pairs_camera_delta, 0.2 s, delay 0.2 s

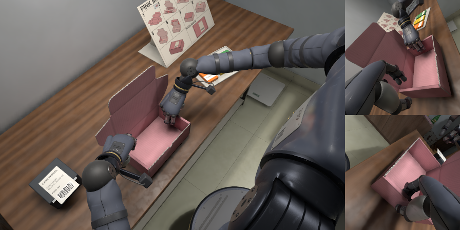R 4 15 990, -8 50 86, -53 71 -46, 4, tips 16 39 124, 24 59 124, 6 58 123, -10 44 56, -22 42 51. L -139 124 768, -7 39 92, -22 89 -40, 36, tips 14 -21 124, 23 -73 125, 6 -73 125, -10 -39 64, -21 -39 59. Base. Camera 1648, -2 -56 -83

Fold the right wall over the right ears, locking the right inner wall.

R: position x=+1 y=+1 z=+4 rotation rx=+0.0 ry=+0.2 rz=-0.1 grip=-4 thumb thumb_x=+1 thumb_y=+20 thumb_z=-8 index index_x=-2 index_y=-9 index_z=-3 middle middle_x=-1 middle_y=-4 middle_z=-1 ring ring_x=+0 ring_y=-1 ring_z=+1 little little_x=+0 little_y=+0 little_z=+0 | L: position x=+7 y=-17 z=-44 rotation rx=+2.8 ry=-3.9 rz=-16.8 grip=+1 thumb thumb_x=+0 thumb_y=+0 thumb_z=+0 index index_x=+1 index_y=+0 index_z=+0 middle middle_x=+0 middle_y=+0 middle_z=+0 ring ring_x=+0 ring_y=-1 ring_z=+3 little little_x=+0 little_y=+0 little_z=+1
